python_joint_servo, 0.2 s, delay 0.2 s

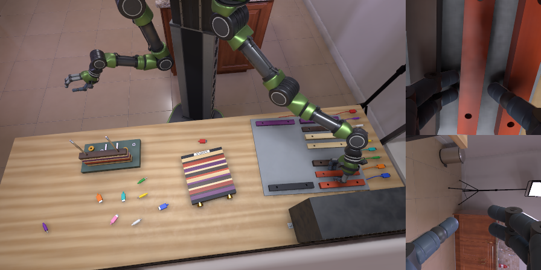R joints 50 -20 135 0 -80 0, 359 -551 968, 62 -74 -26, 17 -20 97, 34, tips 0 -26 146, 12 25 146, -12 25 146. L joints 70 51 40 32 -65 125, 372 868 888, 0 0 -100, 93 37 0, 33, tips 0 25 145, 12 -25 146, -12 -25 146. Torso joints 608. Base. Camera 899 387 1923, -45 -15 -88, -32 95 0
right.servo_j([0.875, -0.346, 2.351, 0.002, -1.395, -0.006])
right.gripper.move(0.034)
right.move_thumb(0.000, -0.026, 0.146)
right.move_index(0.012, 0.025, 0.146)
right.move_middle(-0.012, 0.025, 0.146)
left.servo_j([1.223, 0.896, 0.690, 0.558, -1.142, 2.179])
left.gripper.move(0.033)
left.move_thumb(0.000, 0.025, 0.145)
left.move_index(0.012, -0.025, 0.146)
left.move_middle(-0.012, -0.025, 0.146)
torso.move(0.608)
base.move(0.000, 0.000, 0.000)

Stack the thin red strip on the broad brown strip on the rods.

right.servo_j([0.872, -0.347, 2.353, 0.000, -1.395, -0.003])
right.move_thumb(0.000, -0.026, 0.145)
right.move_index(0.012, 0.024, 0.146)
right.move_middle(-0.012, 0.024, 0.146)
left.servo_j([1.223, 0.904, 0.655, 0.565, -1.118, 2.163])
left.gripper.move(0.034)
left.move_thumb(0.000, 0.026, 0.146)
left.move_index(0.012, -0.025, 0.147)
